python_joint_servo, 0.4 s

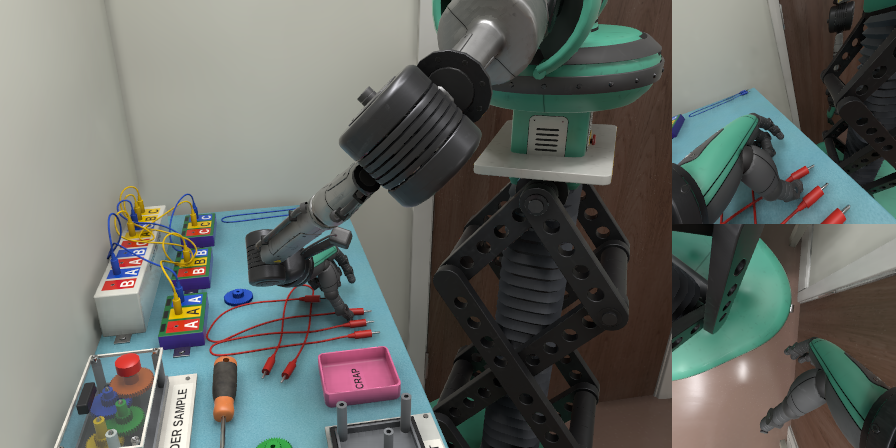R joints -3 21 -68 33 20 -20 51, -21 -270 450, -68 -6 -73, 73 -6 -68, 96, tips 15 -12 123, 21 106 124, 4 106 125, -13 107 122, -28 104 102. L joints 9 75 -52 101 134 -52 -82, 233 237 823, -35 -34 -87, -35 91 -21, 47, tips 16 -4 123, 15 -89 124, 6 -44 74, -10 -40 66, -21 -39 59. Torso joints 350. Base. Camera -103 953 1319, 40 -81 -42, -90 -43 -3
right.servo_j([-0.054, 0.366, -1.195, 0.583, 0.357, -0.342, 0.882])
right.gripper.move(0.096)
right.move_thumb(0.015, -0.012, 0.123)
right.move_index(0.021, 0.106, 0.124)
right.move_middle(0.004, 0.106, 0.125)
right.move_ring(-0.013, 0.107, 0.122)
right.move_little(-0.028, 0.104, 0.102)
left.servo_j([0.151, 1.316, -0.906, 1.761, 2.337, -0.907, -1.440])
left.gripper.move(0.047)
left.move_thumb(0.016, -0.004, 0.123)
left.move_index(0.015, -0.089, 0.124)
left.move_middle(0.006, -0.044, 0.074)
left.move_ring(-0.010, -0.040, 0.066)
left.move_little(-0.021, -0.039, 0.059)
torso.move(0.350)
base.move(0.000, 0.000, 0.000)

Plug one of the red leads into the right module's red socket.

left.servo_j([0.183, 1.271, -0.915, 1.773, 2.274, -0.888, -1.367])
left.move_thumb(0.014, -0.004, 0.123)
left.move_ring(-0.010, -0.041, 0.066)
